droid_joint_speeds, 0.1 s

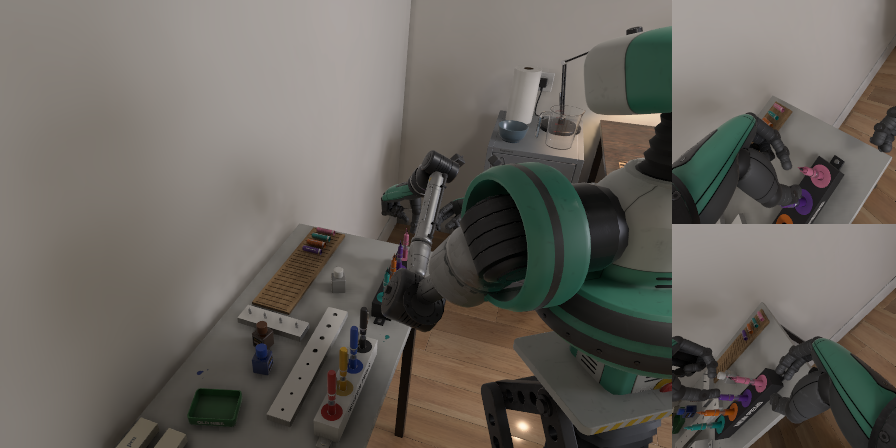R joints 65 15 -79 36 140 -52 4, 584 25 104, -45 84 -30, 86 32 -40, 27, tips 15 26 124, 24 68 125, 6 67 125, -10 40 66, -22 39 60. L joints 34 11 -28 96 -7 -97 54, 562 154 145, 0 0 -100, -85 -52 0, 17, tips 12 -7 124, 20 -35 107, 6 -44 74, -10 -40 66, -21 -39 60. Torso joints 293. Base. Camera -469 573 840, 82 -20 -54, -24 -97 0

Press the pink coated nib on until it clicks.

[0.00, 0.00, 0.00, 0.00, 0.00, 0.00, 0.00, 0.72, 0.000, 0.000, 0.000, 0.000, 0.000, 0.000, 0.000, 0.000, 0.000, 0.000, 0.000, 0.000, 0.000, 0.000, 0.000, -0.05, 0.00, -0.05, -0.04, -0.07, 0.12, 0.06, 0.82, 0.000, 0.000, 0.000, 0.000, 0.000, 0.000, 0.000, 0.000, 0.000, 0.000, 0.000, 0.000, 0.000, 0.000, 0.000, 0.000, 0.000, 0.000, 0.00]
